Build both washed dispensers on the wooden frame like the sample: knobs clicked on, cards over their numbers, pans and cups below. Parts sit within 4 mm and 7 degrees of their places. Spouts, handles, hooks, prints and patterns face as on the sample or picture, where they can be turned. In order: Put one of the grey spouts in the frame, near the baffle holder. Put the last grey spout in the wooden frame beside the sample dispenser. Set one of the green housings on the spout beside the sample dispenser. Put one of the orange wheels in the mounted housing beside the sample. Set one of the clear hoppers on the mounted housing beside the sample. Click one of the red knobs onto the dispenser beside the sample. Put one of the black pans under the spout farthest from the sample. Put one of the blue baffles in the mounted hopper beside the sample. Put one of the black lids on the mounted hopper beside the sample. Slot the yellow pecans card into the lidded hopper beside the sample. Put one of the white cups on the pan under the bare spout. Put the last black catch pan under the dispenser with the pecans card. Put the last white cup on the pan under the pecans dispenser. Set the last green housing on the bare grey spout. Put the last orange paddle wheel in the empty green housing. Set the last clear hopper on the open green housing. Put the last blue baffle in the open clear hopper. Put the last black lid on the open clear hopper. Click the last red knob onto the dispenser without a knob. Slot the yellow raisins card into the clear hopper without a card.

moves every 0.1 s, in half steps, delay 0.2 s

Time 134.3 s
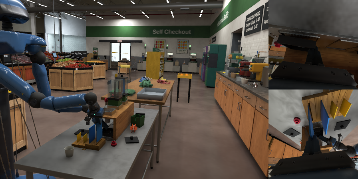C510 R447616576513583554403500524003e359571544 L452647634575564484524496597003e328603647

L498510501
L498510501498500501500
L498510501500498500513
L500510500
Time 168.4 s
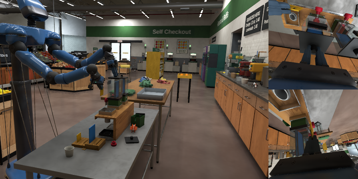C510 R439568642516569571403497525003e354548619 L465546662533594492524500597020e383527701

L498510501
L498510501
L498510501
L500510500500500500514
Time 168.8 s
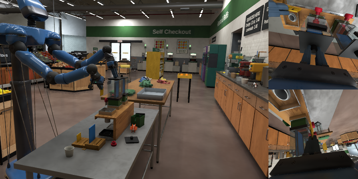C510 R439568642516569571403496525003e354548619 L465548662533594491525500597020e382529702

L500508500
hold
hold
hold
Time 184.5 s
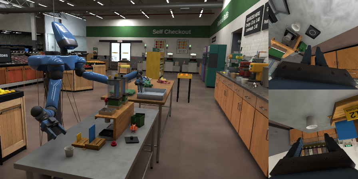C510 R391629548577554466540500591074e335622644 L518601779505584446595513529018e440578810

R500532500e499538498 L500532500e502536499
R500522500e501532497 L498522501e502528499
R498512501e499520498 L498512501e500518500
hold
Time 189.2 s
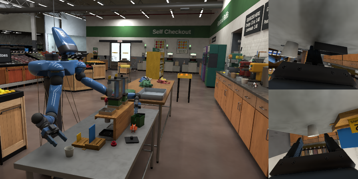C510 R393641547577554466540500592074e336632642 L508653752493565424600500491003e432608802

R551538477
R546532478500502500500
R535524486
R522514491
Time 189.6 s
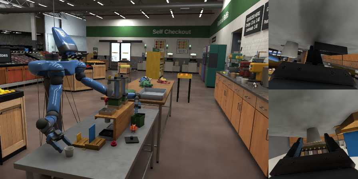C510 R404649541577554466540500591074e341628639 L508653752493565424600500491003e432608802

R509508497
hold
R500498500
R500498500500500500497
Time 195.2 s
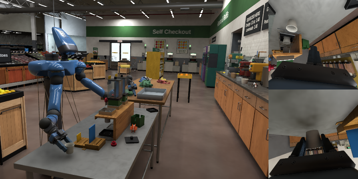C510 R407643540577554466541500591053e343625636 L506608768532569435595474520000e426619808

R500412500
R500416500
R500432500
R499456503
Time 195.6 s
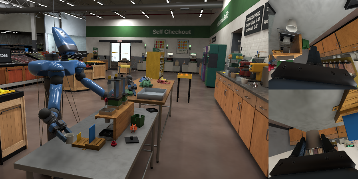C510 R407625540577554466541500591053e344620633 L506608769532569435595474520000e426619808

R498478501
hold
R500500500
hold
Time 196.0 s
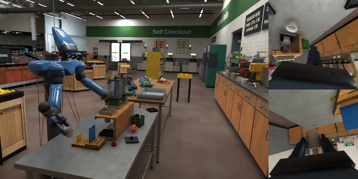C510 R407619540577554466541500591053e344618632 L506608769532569435595474520000e426619808

B500501500
B500509500
B501524499
B501540498
L502502512 B501549498
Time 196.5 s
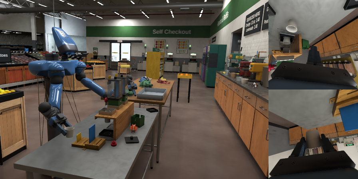C510 R408620542577554466541499591053e345618633 L506608770532569435595474520000e426619809

B501551499
B501545499
B501532499
B500515499
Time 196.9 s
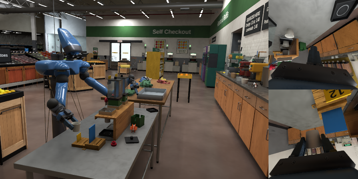C510 R413618565576554465541500591053e350618656 L513608794532569434595475519000e433619832

hold
hold
hold
hold
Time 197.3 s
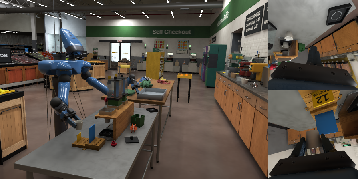C510 R413619568576554465542500591053e351618660 L513608796532569435595474519000e434619835

hold
hold
hold
hold
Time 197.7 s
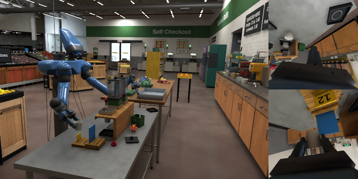C510 R413619568576554465541500591053e351618660 L513608796532569435595474519000e433619835

hold
R498504513499500498500 L504504501500492500518
R498510530498498494500 L511506501498484501500
R497516552497496491500 L515510501496476501500
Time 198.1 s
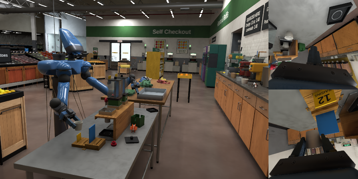C510 R413619568577554465542500591053e351618660 L514608796532569435595474520000e434619835

R499520570498494488500 L522514501496468501500
R503524588501490489500 L524518502497464503500
R510526602503484490500 L525516504497462503500
R517528606504480492500 L523516505496462501500
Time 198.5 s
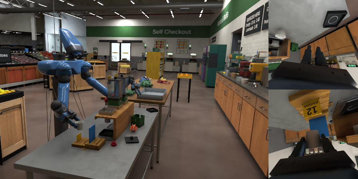C510 R413623581581548467539498592053e349629668 L518611796544568441589476539018e431622834

R525532605502478495500 L522514507494462502500
R531536603501476497500 L522514507495462504500
R534540600498476501500 L522516507495462504500
R537540595494478500500 L522514509494462502500
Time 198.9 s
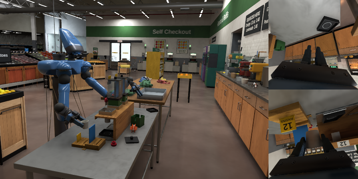C510 R417630604587545480525495597053e347640682 L523615797558567454574480564018e428626831

R539540588492482501500 L520514510494462500500
R544532567494486500500 L520516510494462500500
R551522544494490500500 L520518508494462502500
R556512517496494499500 L518518509492462503500
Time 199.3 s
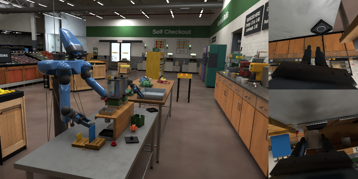C510 R425639624589545490511500599053e347647695 L527618799568567469553484583018e426628827

R562506496 L518518509492464501500
R565500486 L516520509494464500500
R563500485 L515522507494462500500
R552498486 L513524506493462498500
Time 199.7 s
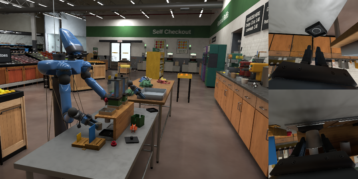C510 R438641626589544493507502600053e351647696 L532622801574566485528490596018e424629824

R538498489 L513526508495462498500
R520500495 L511530507495462498500
L510532505493462498500
L508538504495462498500
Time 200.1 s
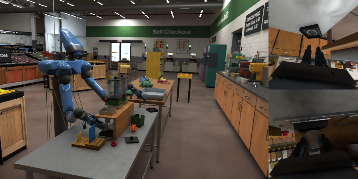C510 R449641624589544493507502600053e358644692 L535629803576565507495495600018e423628818

L508542504497464497500
L503546503497466497500
L501546504497468497500
L499540503497474499500
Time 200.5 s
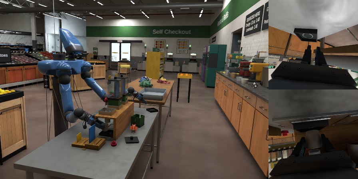C510 R449641624589544493507502600053e358644692 L537637804573564523471498596018e423627815

L499526503498484501500
L498512501500492500500
R500498500
hold
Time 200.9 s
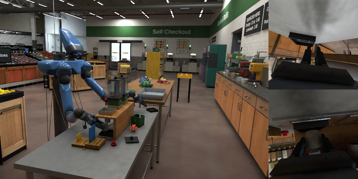C510 R449641624589544493507502600053e358644692 L537644804569564534456500590018e424626812

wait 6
R498498501
hold
hold
hold
R506506498501500502500
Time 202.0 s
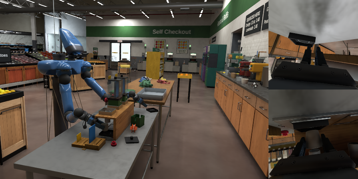C510 R449641624589544493507502600053e358644692 L537645804569564535455500589018e424625812

R511512496502500506500
R517514494503500508500
R519516494503500508500
R515516495501502508500
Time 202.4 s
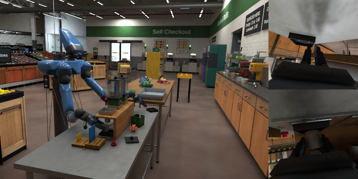C510 R450643623588546493507501600053e359643691 L537645804569564535455500589018e424625812

R511516496501502510500
R508514497503500509500
R502510499503500508511
R500506500
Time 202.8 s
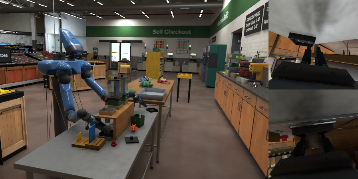C510 R454647622584553494507500600053e362640689 L537645804569564535455500589018e424625812

hold
hold
hold
hold
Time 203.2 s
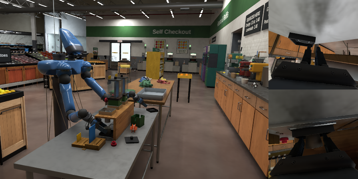C510 R454648622584555494508500600064e362640689 L537645804569564535455500589018e424625812

L509510508499500503500
L517522513499498503500
L527530518
L534532518
L529526516
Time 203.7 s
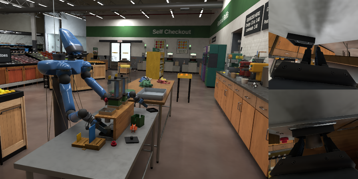C510 R454648622584555494508500600064e362640689 L538647806568565535455500589018e425624812

L518520511
L508510506
hold
hold
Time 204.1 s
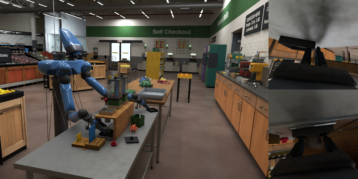C510 R454648622584555494508500600064e362640689 L544653809568565535454500589018e429620814

L500500500500500500482
hold
hold
hold
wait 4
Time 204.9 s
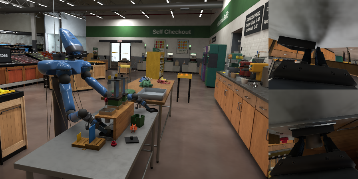C510 R454648622584555494508500600064e362640689 L545653809568565535454500589015e429620814

hold
hold
R490494501 L501486502
R477486501 L500470500
R463474502 L501444497
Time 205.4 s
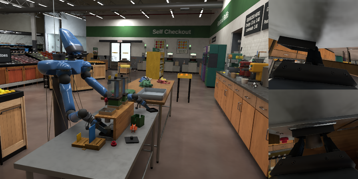C510 R454648622584555494508500600064e362640689 L545653809568565535454500589003e429620814

R453466504 L497424492499502498500
R449464505 L494410481499506498500
R451468504 L488408470500510500500
R461474503 L483406462500514500500
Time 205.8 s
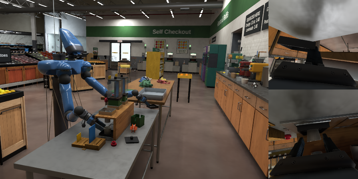C510 R445642622584555493508500600064e359642689 L545640808568565534456500590003e430618813

R471480501 L481406458500514500500
L481408456500514500500
R496498499 L479412457499516498500
L480420460499514498500
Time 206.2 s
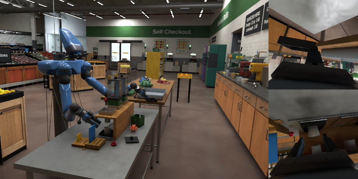C510 R437637623584555494508500600064e356643689 L541620799571565527465500594003e431615810

L483432470500512500500
L488448477500508500500
L490466484500506500500
L496484493
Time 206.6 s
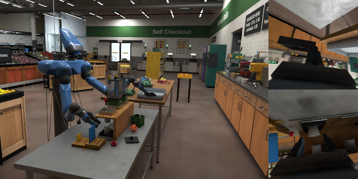C510 R437637623584555494508500600064e356643689 L537603791574565519475500597003e433611806

L499494498
hold
hold
hold
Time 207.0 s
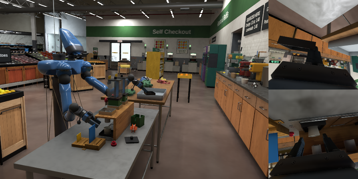C510 R437637623584555494508500600064e356643689 L536600790574565518477500597003e433609805

B496495500
B488488500
L496496499499500498500 B480479500
B473472500
L492492496 B469467500
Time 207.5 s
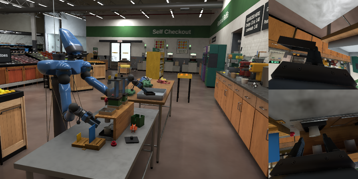C510 R435637622583555494508500600064e353643687 L535602789573565518477500597003e431609803

R497498499 B467465500
B468466500
B470469500
B475474500
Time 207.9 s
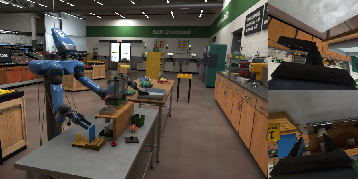C510 R419637611584555494508500600064e337643677 L517600778574565518477500597003e415609793

B481480500
B489488500
hold
hold
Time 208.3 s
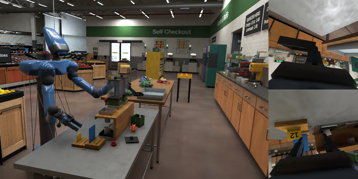C510 R404637602584554494508499600064e323643668 L503600769574565518477500597003e400609784

hold
hold
hold
hold
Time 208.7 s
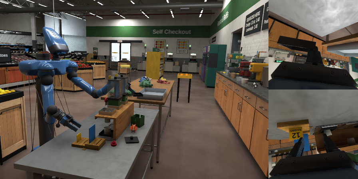C510 R404637602583555494508500600064e322643668 L503601769574565518477500597003e400609784

hold
hold
hold
hold
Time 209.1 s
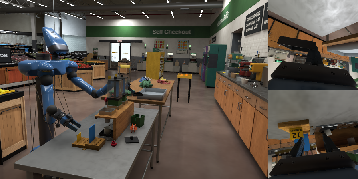C510 R404637602584555494508500600064e322643668 L502601768574565518477500597003e399609784

L487494494501502496500
L474490486500504494500
L456486477501506489500
L440484472501510485500
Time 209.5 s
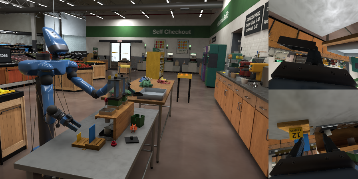C510 R404637602584555494508500600064e322643668 L502600768575564517477500597003e399610783

L420484470500510481500
L407486470500512481500
L401490475501512483500
L397494478499510484500
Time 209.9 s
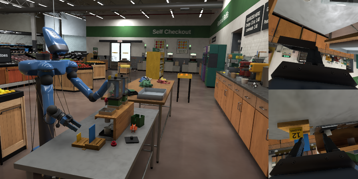C510 R404637602584555494508500600064e322643668 L486597761583554511485502599003e387624781

L397498482499510485500
L396502485502510487500
L396510485501510489500
L399518484501510491500
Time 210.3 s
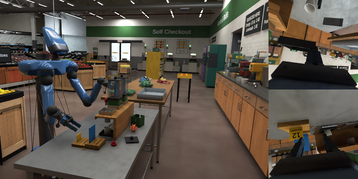C510 R404637602584555494508500600064e322643668 L464596757590544504494503600003e371637782

L407530477502510493500
L416540465505510496500
L436552448507512502500
L455562435508512504500
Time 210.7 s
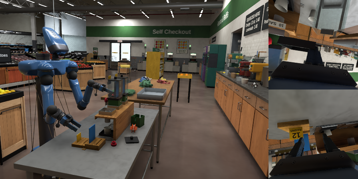C510 R404637602584555494508500600064e322643668 L442601752592538497502502600003e355646785

L472566423508510506500
L484566417507510508500
L493562412506510511500
L499560410503510509500
